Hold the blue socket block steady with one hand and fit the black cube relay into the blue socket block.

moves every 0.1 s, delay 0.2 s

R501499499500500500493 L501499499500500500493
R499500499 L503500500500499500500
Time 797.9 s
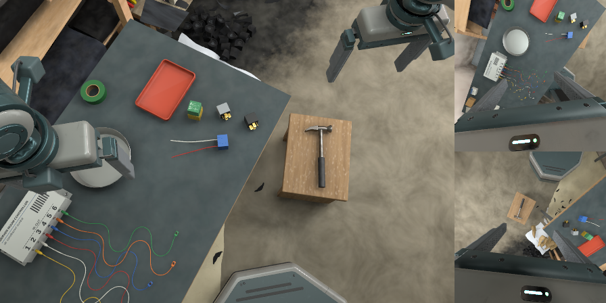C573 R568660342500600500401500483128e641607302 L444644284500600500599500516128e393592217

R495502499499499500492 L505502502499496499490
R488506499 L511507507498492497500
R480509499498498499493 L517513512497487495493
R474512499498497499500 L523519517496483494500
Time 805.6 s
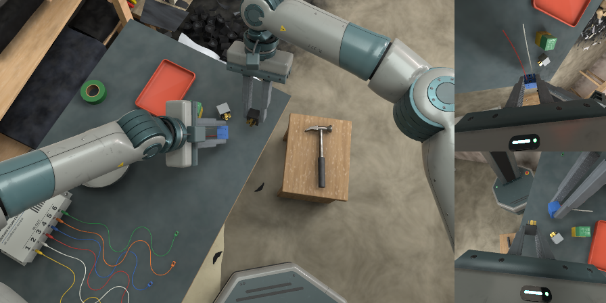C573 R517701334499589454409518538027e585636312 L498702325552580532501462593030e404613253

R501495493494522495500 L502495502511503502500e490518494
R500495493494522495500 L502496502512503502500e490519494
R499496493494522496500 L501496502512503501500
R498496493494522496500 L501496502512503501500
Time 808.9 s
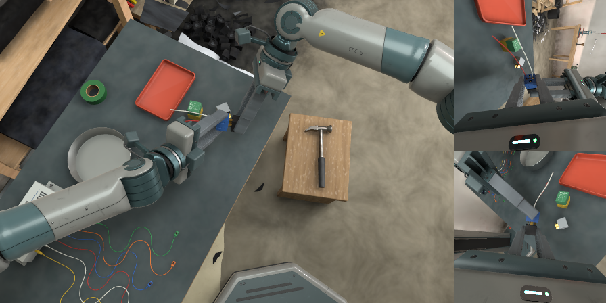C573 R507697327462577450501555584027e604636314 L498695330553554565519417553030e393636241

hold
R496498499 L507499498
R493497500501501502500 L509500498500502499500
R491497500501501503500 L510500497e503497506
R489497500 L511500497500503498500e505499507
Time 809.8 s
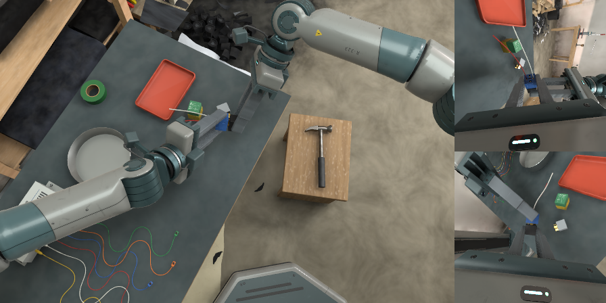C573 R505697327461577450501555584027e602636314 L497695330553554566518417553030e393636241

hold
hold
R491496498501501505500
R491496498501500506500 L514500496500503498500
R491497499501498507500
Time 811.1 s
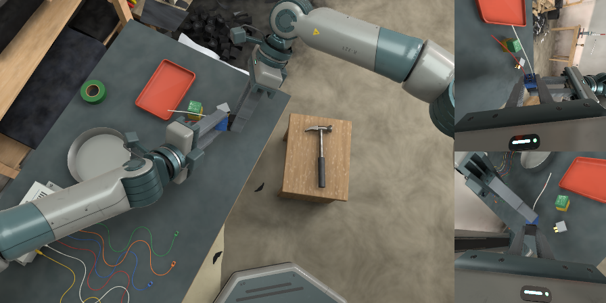C573 R505697327461577450500555584027e601637314 L497695330553554565518417553030e393636241

R491496499501496505500
R491496499501497500500
R491495498500500497500
R492495498499504498500
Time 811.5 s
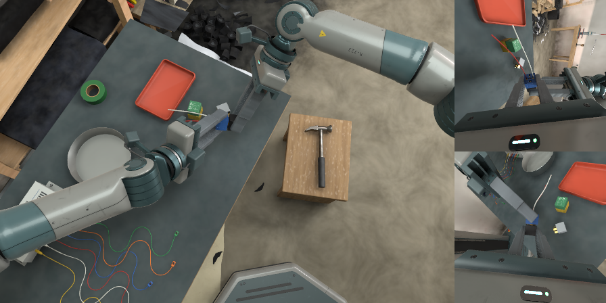C573 R504697328458575449496554584027e603638314 L498695330553554566518417553030e393636242

R492496497499507502500
R492496498500506506500
R491497498500504509500
R491496499501499507500
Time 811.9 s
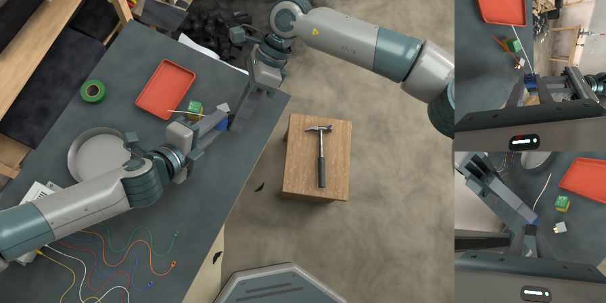C573 R504697328461577449499555584027e601637314 L497695330553554565518417553030e393636241

R491496499501496504500
R491496499501497500500
R491495498500500498500
R492495498499504499500
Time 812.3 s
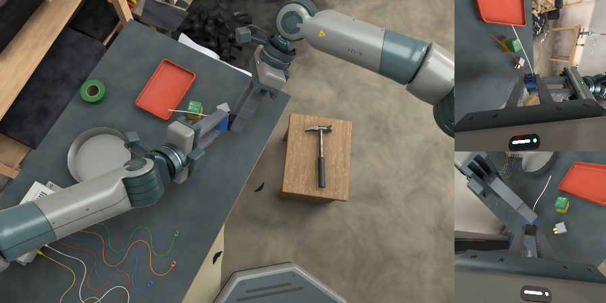C573 R504697328458575450496554584027e603638314 L498695330553554565518417553030e393636242

R492496497499507501500
R491497498499506506500
R491497498500504508500
R491497499501499507500
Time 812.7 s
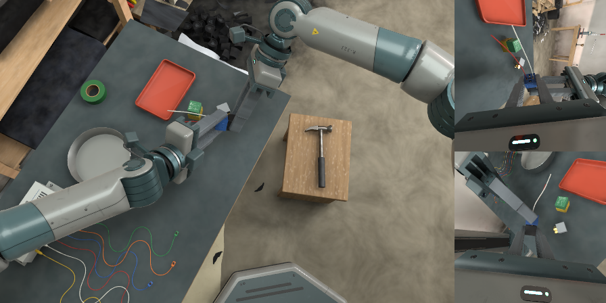C573 R504697328461577449499555584027e601637314 L497695330553554565518417553030e393636241

R491496499501497504500
R491496499501497500500
R492495498500500498500
R492495498500504499500
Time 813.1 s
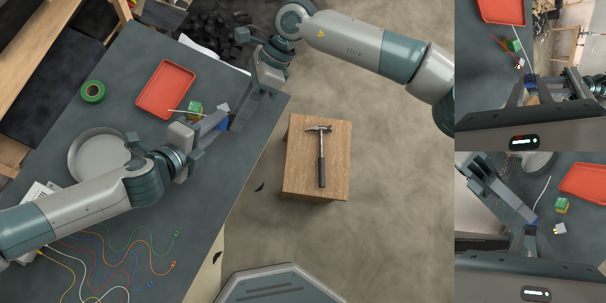C573 R504697328458575450496554584027e603639314 L498695330553554565518417553030e393636242

R492496497499507502500
R491496498499506506500
R491497498500504508500
R491496499500501506500
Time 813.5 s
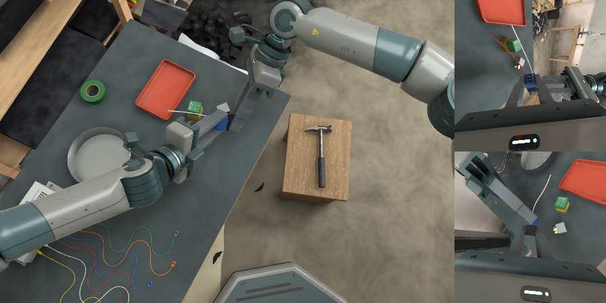C573 R504697328461577450499554584027e601637314 L497695330554554565518417553030e393636241

R492496499500499503500
R492496498500499501500
R492496498
R492496498
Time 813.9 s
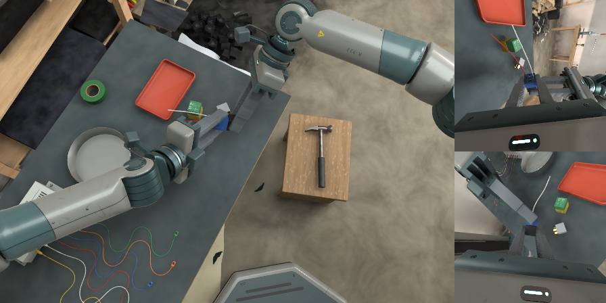C573 R504697328458575450498555584027e603639314 L498695330553554565518418554030e393636242

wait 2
R495497498500501502500 L510499497500503499500
R498498498500500501500 L506499497500502500500
R502499497500499500500 L502498498500501500500
R506500497500499498500 L499498498501500501500
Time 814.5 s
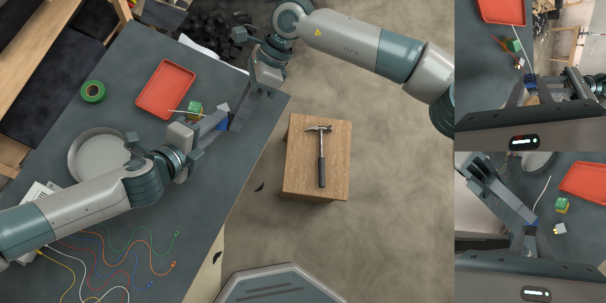C573 R504697328459576449498555584027e602638314 L498695330553554565518417553030e393636241

R507500498 L498498499
hold
R506500499500499499500 L497499500500499501500
hold
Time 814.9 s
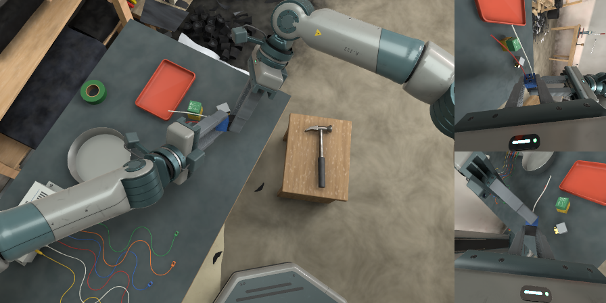C573 R504697327460576449498554584027e602638314 L498694330553554565518417553030e393636241

hold
R500500500501499503500 L500499500500500500500
R496500500501500506500 L504500500500501500500
R493499500501501508500 L508500499500502499500
R491497500501501507500 L511500499
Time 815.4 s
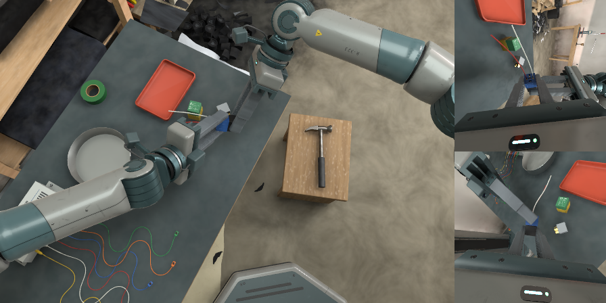C573 R504697327460576449497554584027e602638314 L498694330554554565519417553030e393636241

R491496499501501507500 L512499498500502498500
R490496498
R491496497500501504500 L512500496
R492496498500501502500
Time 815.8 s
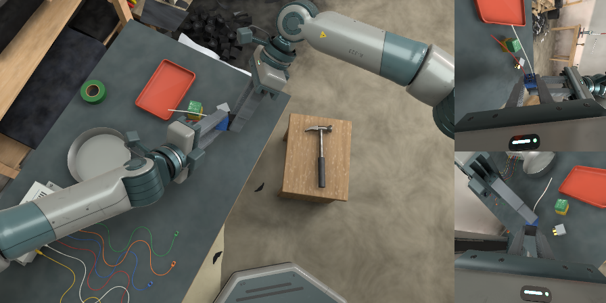C573 R504697328455574450494553584027e604640314 L498695330553554565519417553030e393636242

R492496498
hold
hold
R491496498500500500500
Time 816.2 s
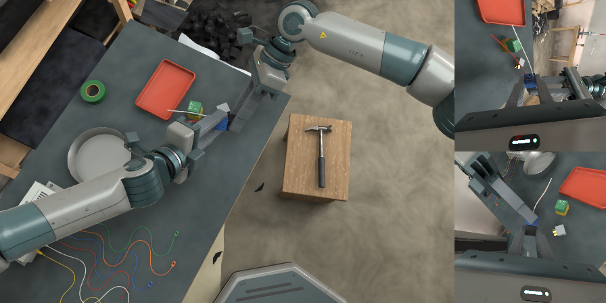C573 R503697328455574450494553584027e604640314 L497695330553554566518417553030e393636241

R491495498500499498500 L514500497499504498500
R491495498500501499500e488494500
R491495497499504502500
R491496497500504505500 L514500496
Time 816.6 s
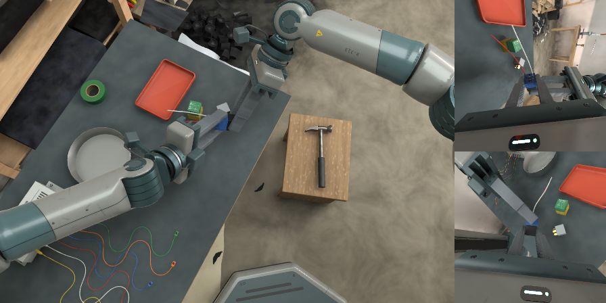C573 R503697328458575449494554584027e602639314 L497695330553554565518418553030e393636241

R491496497500502507500
R491496498501499506500
R490496498501498504500
R490496498501499502500
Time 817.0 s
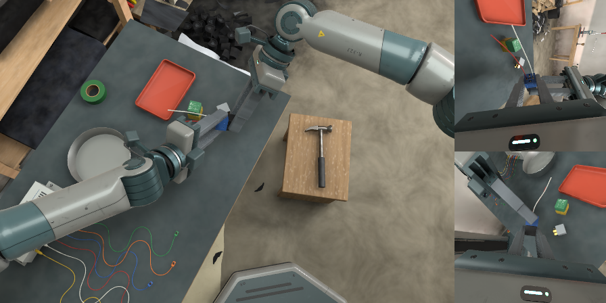C573 R503697328456575450495554584027e603638314 L498695330553554565519418553030e393636241

R491496498500501500500 L513500497500503498500
R491496498500503501500
R491496497499504502500
R491496497499503504500
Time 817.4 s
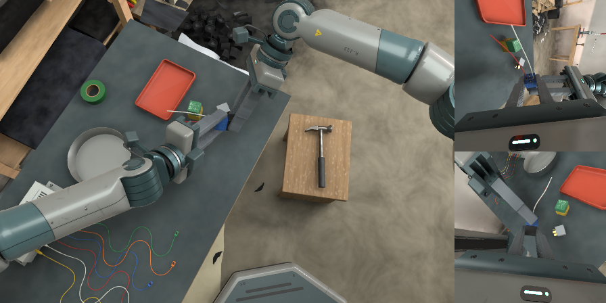C573 R503697328458575449494553584027e602638314 L497695330553554565518417553030e393636241

R491496498500502505500
R491496498500501505500
R491496498500500504500
R491496498500501503500
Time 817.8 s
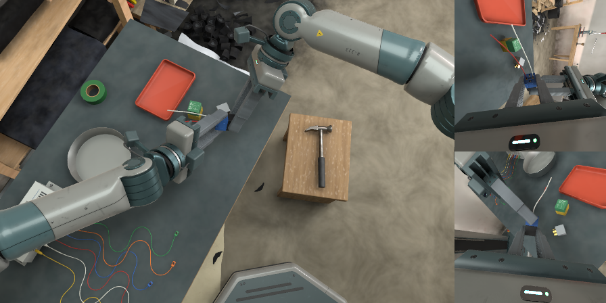C573 R503697328457575450494553584027e603639314 L498695330554554565519418553030e393636241

hold
R491496498500502502500
hold
hold
R494497497500501502500 L510500497500502499500
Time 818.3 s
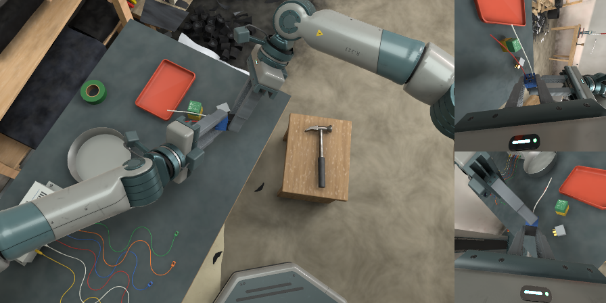C573 R503697328457575449494553584027e602639314 L498695330553554565518417553030e393636241

R498498497 L507499497
R502499497500500501500 L503499497500500500500e502498503
R505500498500499500500 L500498498
R505500498 L499498499500499500500
R505501499 L498499500
